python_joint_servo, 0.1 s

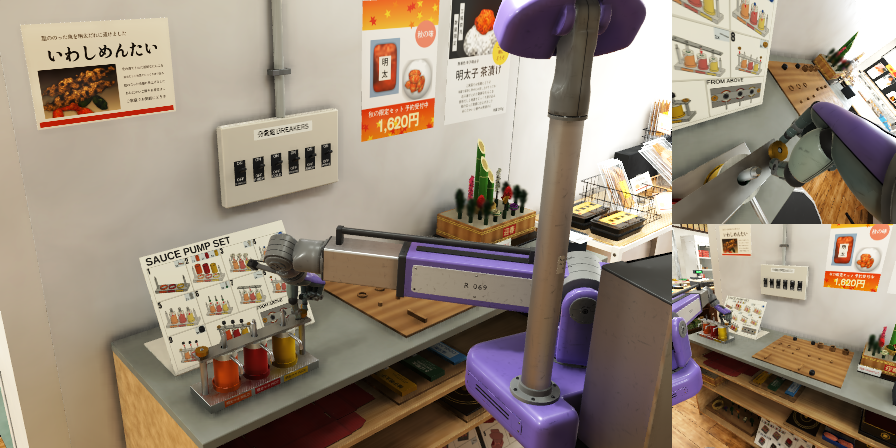R joints -53 92 143 -36 -98 98, 507 429 145, 0 0 -100, 67 -75 0, 8, tips 14 27 122, 16 67 123, 7 33 70, -8 29 65, -17 31 57. Torso joints 630. Base. Camera -859 898 925, 86 -35 -36, -38 -92 0
arm.servo_j([-0.931, 1.598, 0.143, -0.634, -1.711, 1.717])
arm.gripper.move(0.008)
arm.move_thumb(0.014, 0.027, 0.122)
arm.move_index(0.016, 0.067, 0.123)
arm.move_middle(0.007, 0.033, 0.070)
arm.move_ring(-0.008, 0.029, 0.065)
arm.move_little(-0.017, 0.031, 0.057)
torso.move(0.630)
base.move(0.000, 0.000, 0.000)

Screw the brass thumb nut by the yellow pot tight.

arm.servo_j([-0.926, 1.600, 0.113, -0.641, -1.547, 1.493])
arm.gripper.move(0.007)
arm.move_ring(-0.008, 0.029, 0.064)
arm.move_little(-0.016, 0.031, 0.058)
